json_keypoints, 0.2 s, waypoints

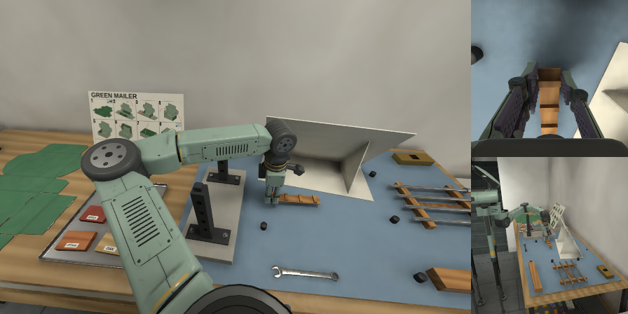R 626 -107 54, 3 -5 -100, 100 -5 4, 29. Base. Camera 240 3 557, 75 3 -66, 3 -100 0
{"arm": {"points": [622.1, -100.8, 173.4, 601.6, -106.0, 52.7, 650.8, -108.3, 54.5]}, "base": [0.0, 0.0, 0.000]}

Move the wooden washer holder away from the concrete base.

{"arm": {"points": [623.7, -94.1, 221.1, 606.1, -99.4, 100.6, 649.4, -101.4, 102.2]}, "base": [-0.1, 0.1, 0.000]}
